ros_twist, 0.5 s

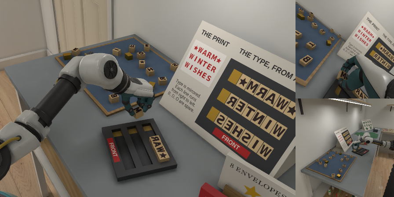R 494 -449 65, 10 -2 -99, 96 -27 11, 22, tips 15 27 124, 24 64 126, 6 65 126, -10 42 56, -22 42 51. Base. Camera -48 -895 635, 64 48 -60, 64 -77 6

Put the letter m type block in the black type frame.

twist: {linear: {x: -0.045, y: -0.117, z: -0.004}, angular: {x: -0.03, y: -0.05, z: -0.48}}
gripper: {position: 0.008}
thumb: {thumb_x: 0.000, thumb_y: 0.000, thumb_z: 0.000}
index: {index_x: 0.000, index_y: 0.000, index_z: 0.000}
middle: {middle_x: 0.000, middle_y: 0.000, middle_z: 0.000}
ring: {ring_x: 0.000, ring_y: 0.000, ring_z: 0.000}
little: {little_x: 0.000, little_y: 0.000, little_z: 0.000}
cmd_vel: {linear: {x: 0.000, y: 0.000}, angular: {z: 0.000}}
